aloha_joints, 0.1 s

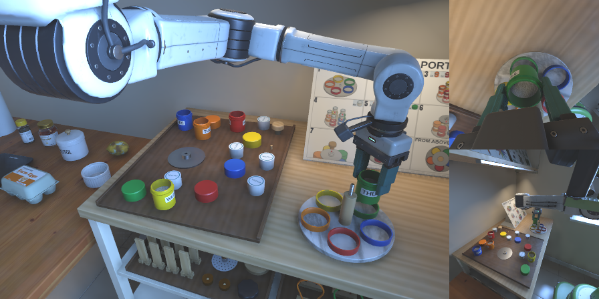R joints 4 81 98 87 -81 -82 -45, 650 -385 101, 0 0 -100, -74 -67 -1, 56. Torso joints 506. Base. Camera 51 -287 531, 79 31 -54, 33 -94 -5
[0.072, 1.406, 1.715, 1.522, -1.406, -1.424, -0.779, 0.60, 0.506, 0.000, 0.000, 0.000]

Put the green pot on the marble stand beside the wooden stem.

[0.076, 1.382, 1.743, 1.506, -1.385, -1.392, -0.776, 0.53, 0.507, 0.000, 0.000, 0.000]
